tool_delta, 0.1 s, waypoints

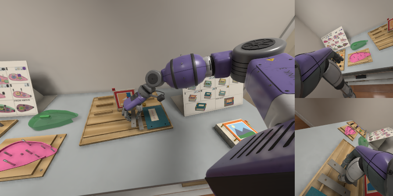R -69 392 332, -3 100 0, -97 -3 -25, 18, tips 15 30 125, 21 64 125, 4 63 125, -12 60 122. L -423 90 -107, 0 100 0, 49 0 -87, 96, tips 15 12 123, 21 -106 124, 4 -106 125, -13 -107 122. Base. Head -29 39. Camera 451, 0 63 78, 100 0 0

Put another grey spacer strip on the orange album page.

R537428471500500501485t499508498i500496499m500498499r499499500 L501501499500500500500 B500500500 E498499
